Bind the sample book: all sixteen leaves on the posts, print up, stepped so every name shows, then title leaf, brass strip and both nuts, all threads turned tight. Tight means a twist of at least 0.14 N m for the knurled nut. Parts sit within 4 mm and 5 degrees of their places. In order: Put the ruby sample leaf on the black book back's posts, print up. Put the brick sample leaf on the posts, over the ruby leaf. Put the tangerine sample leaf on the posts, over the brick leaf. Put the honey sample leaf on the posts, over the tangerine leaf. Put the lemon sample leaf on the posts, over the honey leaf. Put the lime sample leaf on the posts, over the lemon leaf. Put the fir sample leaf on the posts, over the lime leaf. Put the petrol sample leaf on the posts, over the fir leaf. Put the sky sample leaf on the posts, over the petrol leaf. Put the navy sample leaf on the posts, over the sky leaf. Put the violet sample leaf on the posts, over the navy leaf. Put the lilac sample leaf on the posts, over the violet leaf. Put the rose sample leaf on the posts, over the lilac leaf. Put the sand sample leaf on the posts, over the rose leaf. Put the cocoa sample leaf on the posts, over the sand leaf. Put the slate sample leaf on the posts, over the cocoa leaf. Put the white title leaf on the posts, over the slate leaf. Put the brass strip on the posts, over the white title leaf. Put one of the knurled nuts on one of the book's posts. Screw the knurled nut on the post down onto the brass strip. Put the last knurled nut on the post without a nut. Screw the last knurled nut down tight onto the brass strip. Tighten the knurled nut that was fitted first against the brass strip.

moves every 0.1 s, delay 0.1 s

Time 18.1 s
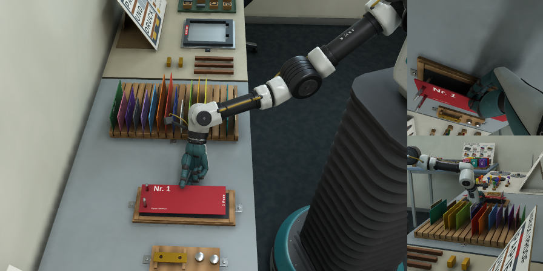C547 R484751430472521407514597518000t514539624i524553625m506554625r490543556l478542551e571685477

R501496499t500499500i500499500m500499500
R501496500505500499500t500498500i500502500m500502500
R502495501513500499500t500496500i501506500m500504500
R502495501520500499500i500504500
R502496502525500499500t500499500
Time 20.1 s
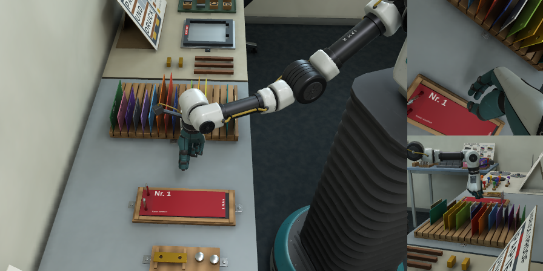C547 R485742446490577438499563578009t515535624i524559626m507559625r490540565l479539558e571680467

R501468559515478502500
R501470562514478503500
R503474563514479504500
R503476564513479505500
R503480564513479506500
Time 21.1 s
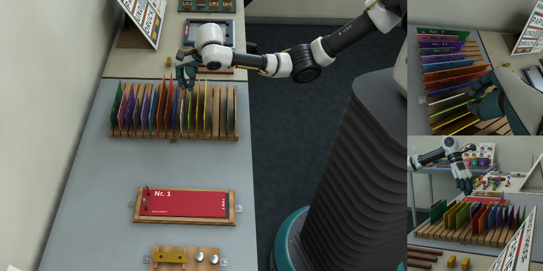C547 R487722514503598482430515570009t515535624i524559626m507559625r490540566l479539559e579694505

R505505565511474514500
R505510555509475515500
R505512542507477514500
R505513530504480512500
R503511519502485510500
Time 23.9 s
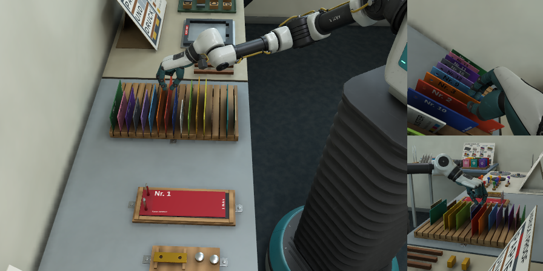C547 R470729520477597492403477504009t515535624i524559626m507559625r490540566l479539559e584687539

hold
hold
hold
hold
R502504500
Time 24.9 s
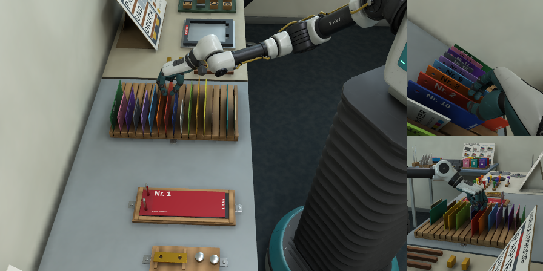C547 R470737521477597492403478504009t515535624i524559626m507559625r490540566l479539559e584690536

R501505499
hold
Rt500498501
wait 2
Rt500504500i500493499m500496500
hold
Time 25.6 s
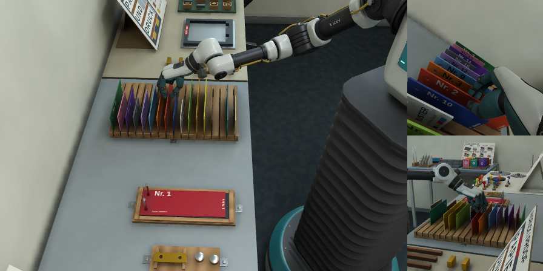C547 R470739521477597492403478504007t515536624i524559626m507559625r490540566l479539559e584692534

Rt500504500i499494500m500496500
Rt500499500i499500500m500495500
hold
Rt500505498i499496498m499499499
Rt501515495i499492497m499497497r500500497l500500498
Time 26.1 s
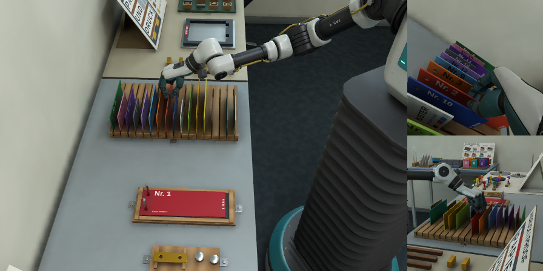C547 R470739521477597492403478504001t515537625i524554626m507553626r490540566l479539559e584692534

Rt502521492i498489496m499494496l501500497
R501493499t502520492m499492496r500500497
R501483499i497489496r500500497l501501497
R500472496500500497500r500500497
R498463491500500492500r500500497l500500498
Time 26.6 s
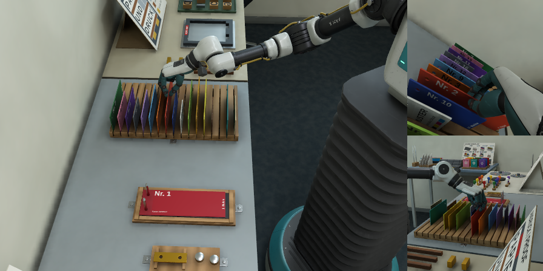C547 R470736521478597492403478505000t515540624i524553626m506553624r490540562l479540555e585691536

R497459478500500489500r500500497l500500498
R497459461500500487500
R498465449499503487500r500501498l500501498
R498471444499508488500
R501480446499515485500
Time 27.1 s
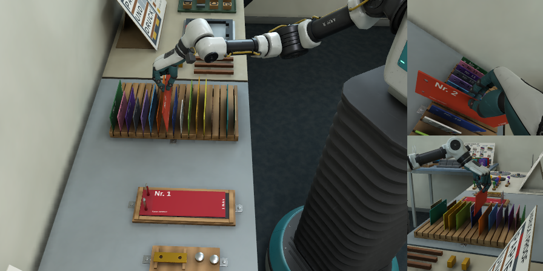C547 R469717504497600491400498508000t515540624i524553625m506554625r491541558l479541552e573689527

R505487451497522481500r499501499l500501499
R509493455495527478500
R512498456493528477500
R514501456491527477500i497489495r500501499
R515505456489527478500
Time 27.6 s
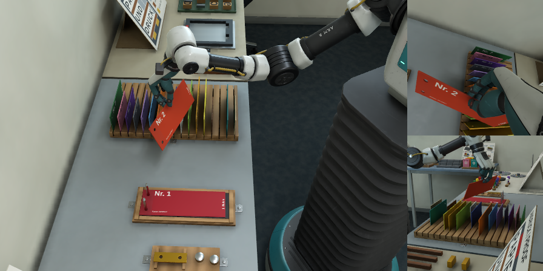C547 R473713479526594477417534545000t515540624i524552625m506554625r490542557l478542551e558687493

R515508456487527479500
R515512456485527480500
R514514457483526482500
R513517458480526484500
R512519460478526486500
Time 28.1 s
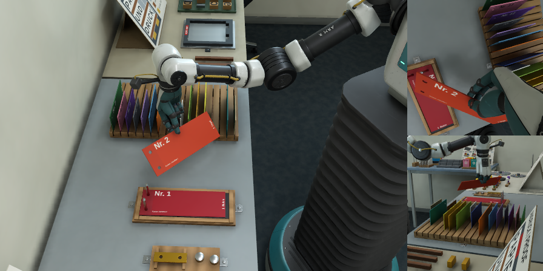C547 R480719455535571439463571560000t515540624i524552625m506554625r490542556l478542551e553679480

R512521463477526487500
R510523466476526489500
R508524470476525492500
R506523476477523495500
R505520482478520497500
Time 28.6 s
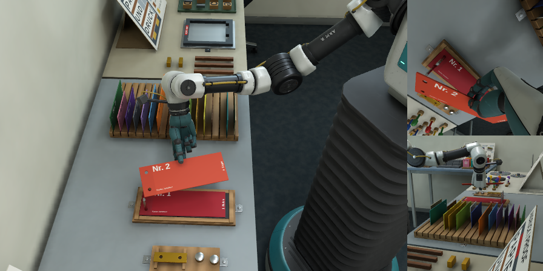C547 R484730435510533406501594533000t515540624i524552625m506554625r490542556l478542551e559687484

R504517487481517498500
R503513492486513500500
R502508495491509501500
hold
R501499500
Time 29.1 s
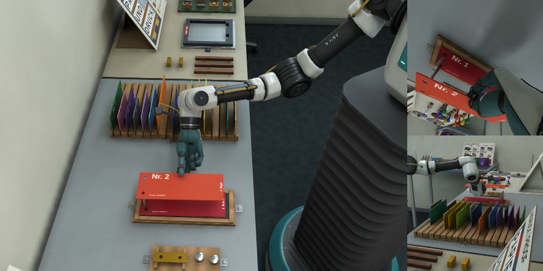C547 R484736430488508401508599507000t515540624i524552625m506554625r490542556l478542551e568696490

R501499500499500500500
hold
R501498500
hold
R502499500500500498500
R502500500499501496500
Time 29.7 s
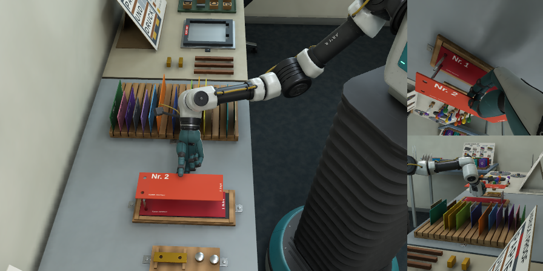C547 R484736430487507401508599505000t515540624i524552625m506554625r490542556l478542551e569696491

R501502500499501496500
R501504500500500497500
R501505499
R501505499
R502505500
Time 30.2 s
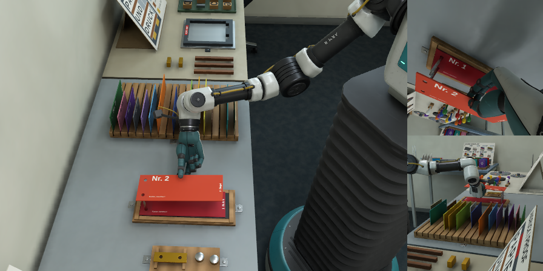C547 R484739430487507401514599505000t515540624i524552625m506554625r490542556l478542551e567695490

R502505500
R502505499
R501505499
R501505499t504519492i497489495r500501499
R501504500
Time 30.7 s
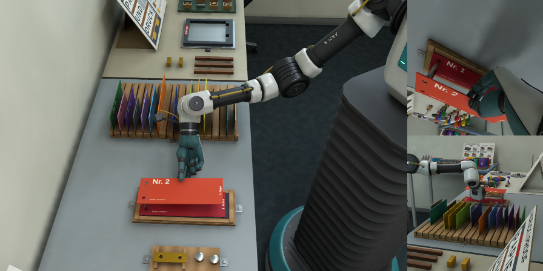C547 R484743430487507401514599505000t515540624i524552625m506554625r490542556l478542551e566694488

R501502500
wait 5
R502498500
hold
hold
hold
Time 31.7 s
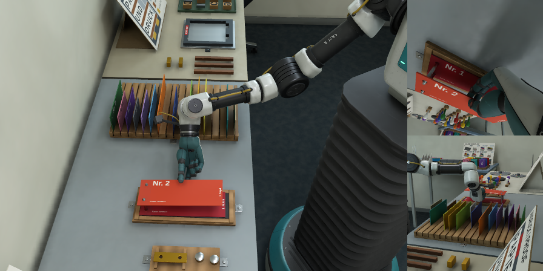C547 R484744430487507401514599505000t515540624i524552625m506554625r490543556l478542551e566694488

R502502499t503516494i497490496m500494497
R502508499t503513495i498491496m500495497
R502511499501500499500t503512496i498492497m500496498
R501510500504500498500t503511496i499493497
R501508500509500498500t503510497i498494498m500497499
R502505500512500498500
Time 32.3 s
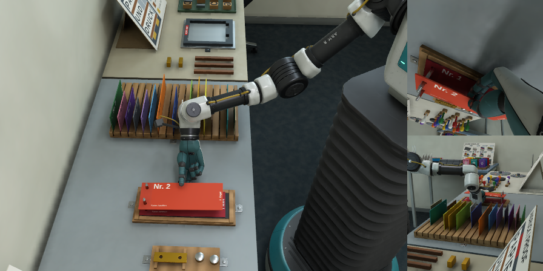C547 R484749430487509401515599507000t515539624i523552625m506554624r490543556l478542551e564692486

R502502499509500499500t502509497i499495498
hold
hold
hold
R501496500t501505499i499498499m500498499
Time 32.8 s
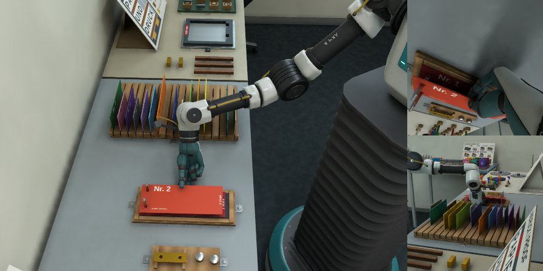C547 R484751430488520403517597518000t515539624i524551625m506554625r490543556l478542551e564692483

R502495500501500499500t500500501i499500500m500499500
R502495500509500499500t500498500i500502500m500502500
R502496501517500499500t500496499i500504500m500505500
R502495501523500500500
R501495503525500499500t500498500
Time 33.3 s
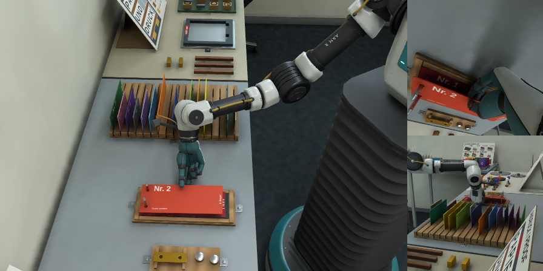C547 R484751431488536407519592533005t515536624i523555625m506558625r490543556l478542551e565692480

R501495502526500499500
R501497502524500499500
R502501501516500500500
R502506501i500501500m500499500r500500501
R502506498i500502500r500499502l500500503
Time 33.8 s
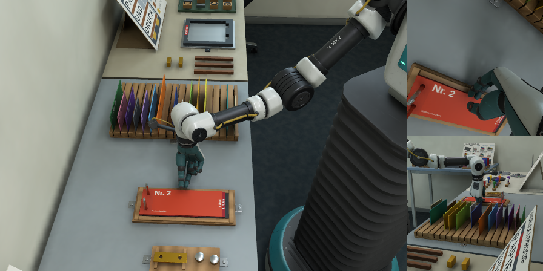C547 R484752433489566426520574564008t514535625i523556625m506560625r490543556l478542551e564688468

R501501495i500502500r500498506l500499503
R501499495i500502500r500499504l501498506
R501497498r500497504l500499503
R501491504502495500500r500498503l500500503
R499482511505490501500r500499503l500500502
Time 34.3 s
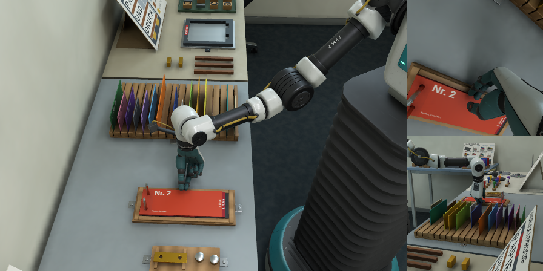C547 R484753431489567426520574564009t515535625i523559625m506559625r490540562l478540557e563687467

R495474521508484502500r500500502
R493469529510480503500r500500502
R489466539513476504500r500501502l500499501
R487465546514473506500
R485465553515472508500
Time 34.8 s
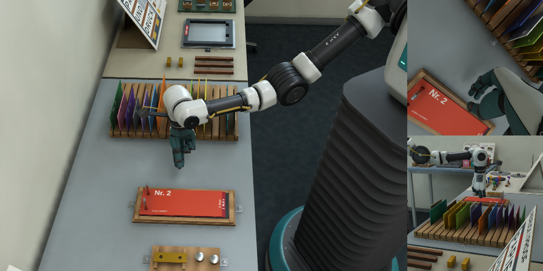C547 R481740447509578439492562578009t515535625i523559625m506559625r490540566l478539559e560685470

R485467556515471509500
R484472558515471510500
R484477560514471512500
R484482561513471514500
R485487561512471516500
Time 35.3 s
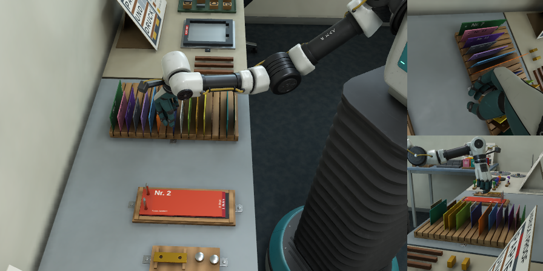C547 R472727478517593469442535574009t515535625i523559625m506559625r490540566l478539559e558686483

R486494559511470517500
R488499557510470518500
R491505551509472519500
R493510545507473519500
R496513535505475517500
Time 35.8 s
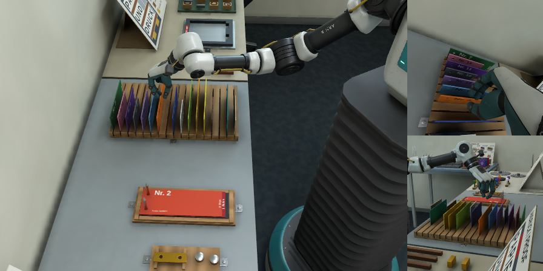C547 R465727508497600492407500536009t515535625i523559625m506559625r490540566l478539559e567692510

R499512526503479515500
R501512518501484512500
R502510512500488509500
R502505506500493506500
hold
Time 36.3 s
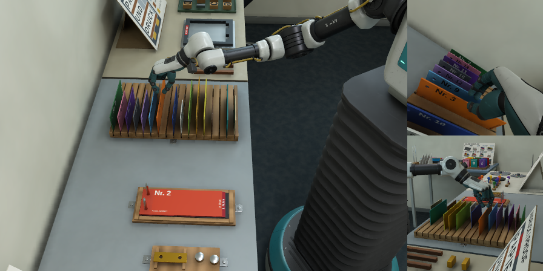C547 R463733520478597493402479505009t515535625i523559625m506559625r490540566l478539559e578690529

hold
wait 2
R501499499
R500500498
hold
hold
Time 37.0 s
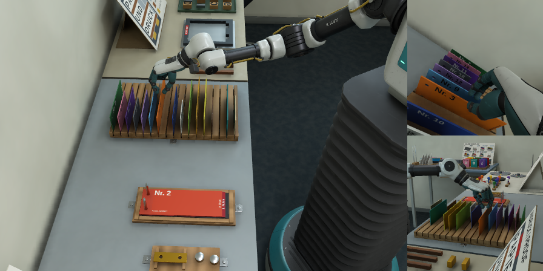C547 R463733520477597493403477505009t515535625i523559625m506559625r490540566l478539559e578690530

hold
R501502499
R501506499
R501509499
R501509500
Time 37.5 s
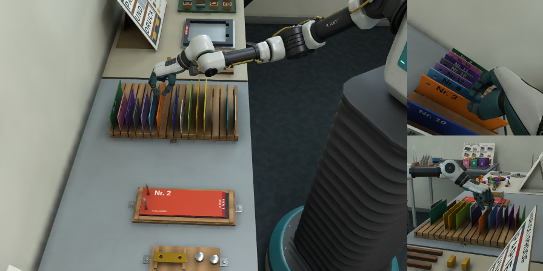C547 R463735520477597492403477505009t515535625i523559625m506559625r490540566l478539559e578691529

R502508500
R502506499
hold
hold
hold
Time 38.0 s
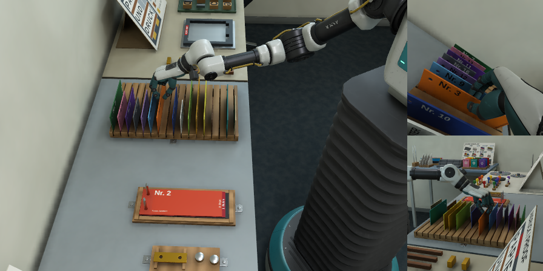C547 R463739520477597493403477505009t515535625i523559625m506559625r490540566l478539559e578692527

hold
hold
R501497500
hold
R501498500
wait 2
Rt500506500i500496500m500495500
hold
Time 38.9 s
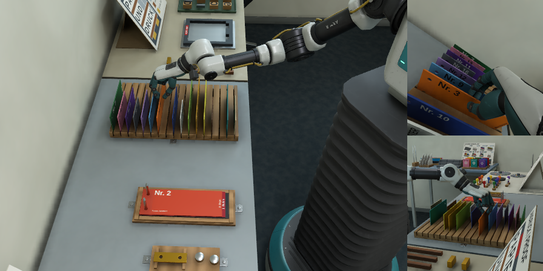C547 R463739520477597493403477505009t515535625i523559625m506559625r490540566l478539559e578692528

Rt500506500i500496500m500495500
Ri500495500
Rt500501499i500497500m500500499
Rt501509497i499497499m500496498r500500499l501500500
Rt502518493i498495497m499493496r500500497l501501498
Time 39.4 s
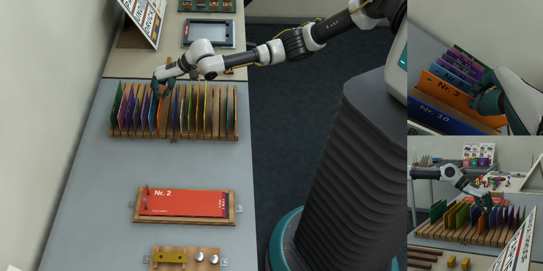C547 R463739520477597493403477505001t515539625i524554626m506555626r490540566l478539559e578692528

Rt503523491i498492496m499490495
R501496499t503521492i498491496r500500497l501500497
R501488499r500500497l500500498
R501478499499500499500t502519492l500500498
R499467494499500494500r500500497l500500498
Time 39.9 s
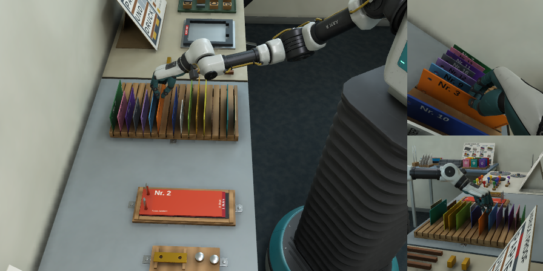C547 R463738520477597493403477505000t515542624i523555625m506554625r490540562l479540556e578692528

R498460486500500489500
R497458469500500487500r500500497l500501498
R498462454499501487500
R499468445499505488500r499501498l500501498
R500475444499511488500
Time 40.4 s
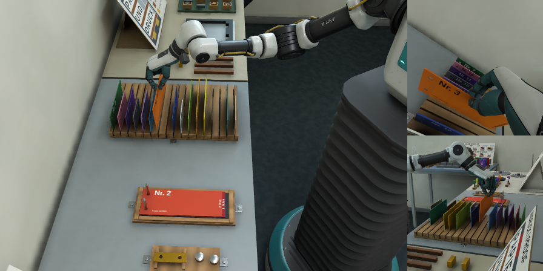C547 R462720509494599491400494506000t515542624i523555625m506554625r491540558l479541553e569688522

R506484449498520484500
R511490454496526480500r500501499l500501499
R516495457494528478500
R518499458492528478500
R519504458490528478500r500502499
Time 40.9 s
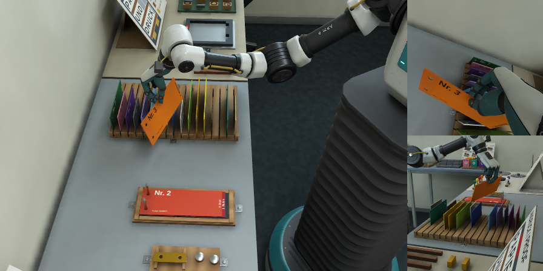C547 R466713483519597482411525538000t515542624i523555625m506554625r490542557l478542551e556684492

R520507457488528479500
R520510456486528480500
R519513457483527481500
R518516459481526483500
R517518460479526485500
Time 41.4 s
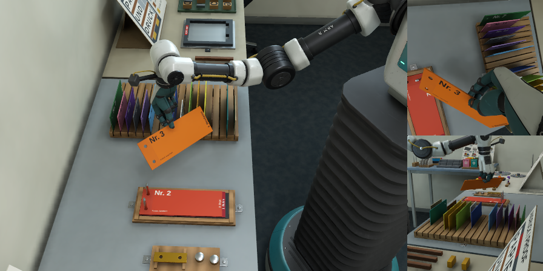C547 R476717459534578447454563562000t515542624i523555625m506554625r490543556l478542551e552677479

R515521461477526487500
R513523464476525488500
R511524469475524491500
R509525473474524493500
R507522480476521496500
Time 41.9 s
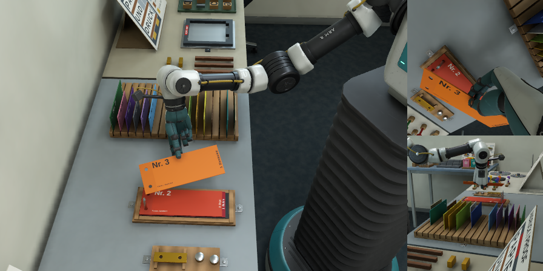C547 R482727438515542410496591542000t515542624i523555625m506554625r490543556l478542551e558685483

R505519485479518498500
R503515490483514499500
R502511494487510500500
R501505498493506501500
hold
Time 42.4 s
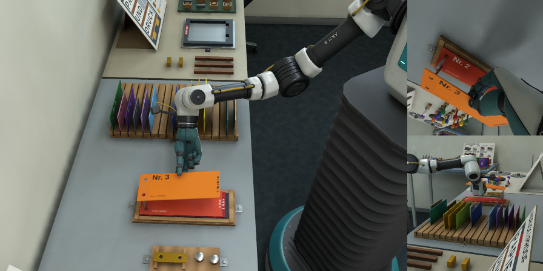C547 R483736430489509401509599508000t515542624i523555625m506554625r490543556l478542551e567695489

R501498500
hold
hold
R502504500500500503500
R502509501501499505500
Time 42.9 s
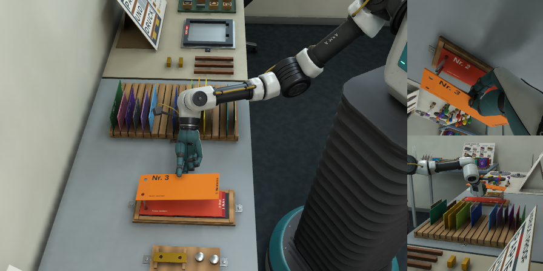C547 R482737430487507401508600506000t515542624i523555625m506554625r490543556l478542551e568696490

R502510501
R501507500
R501505499
R501505500
R501505500
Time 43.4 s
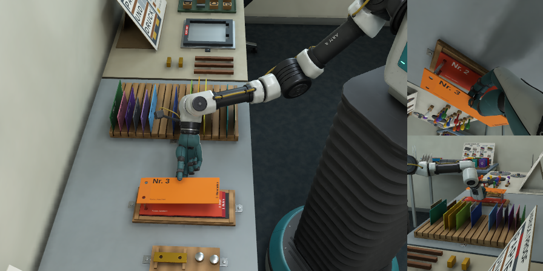C547 R483742430488507401504600507000t515542624i523555625m506554625r490543556l478542551e568696489

R502504500
R502502499
hold
hold
hold
R501502500t501515494i499492497m499492497
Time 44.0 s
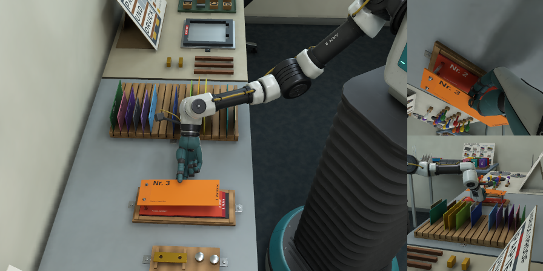C547 R483744430487507401504600507000t515542624i523555625m506554625r490543556l478542551e568696489

R501506500t500513495i499493497m499493497
R501508500t500512496i499494498m500494498
R502508500501500500500t500511496i499495498
R502508500503500499500t501511496
R501507499506500499500t501510496i500496498m499495497
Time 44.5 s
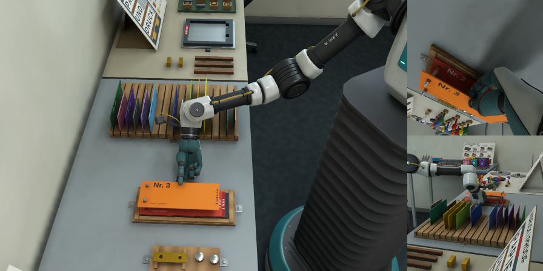C547 R483748430488508401504600507000t514541625i523554625m507554626r490543556l478542551e567695488

R501505499509501498500t501510497i500497499m499495498
R501503499511501498500
R501501499m500496498
R501499499503500499500t500510497
hold
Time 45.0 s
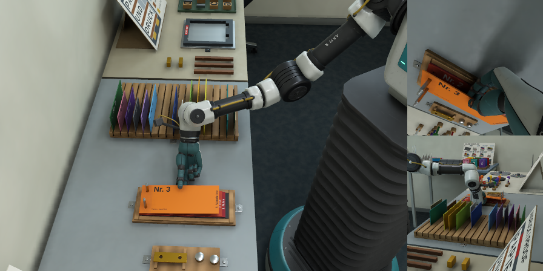C547 R483751430487521403507598520000t514540625i524554625m506554625r490543556l478542551e566694483

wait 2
Rt501509497
Rt500507498i499498499m499497499
R502497500t500502500i500499500m500499500
R502496500501500500500t500499500i500501500m500501500
R501495501508500500500t500497500i500503500m500503500
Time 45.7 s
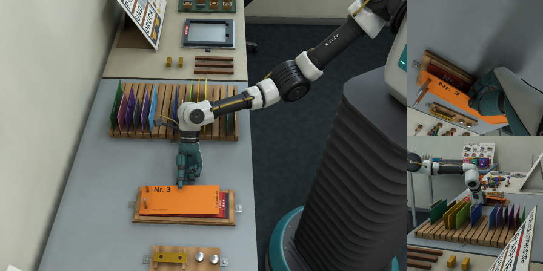C547 R483751430488521403508598521000t514540625i524555625m506554626r490543556l478542551e566694483

R501495501517500500500t500495499i500505499m500505499
R502495501523500499500i500504500
R502495502526500499500
R501495503526500499500t500499500
R501496503524500499500i500498500
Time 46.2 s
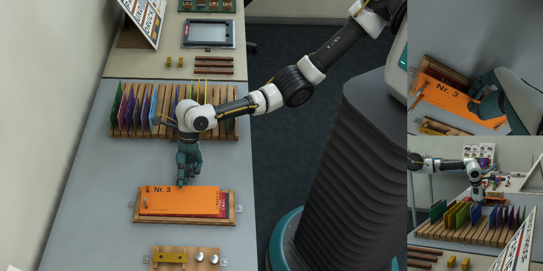C547 R483751432488549413509587548010t514535624i524560625m507560625r490543556l478542551e567693476

R501501502515500500500
R501506500506500500500t500499500i500499500m500499500r500498504l501498502
R501505498t501500500r500499503l500499503
R501501495r500498507l500498505
R502499495
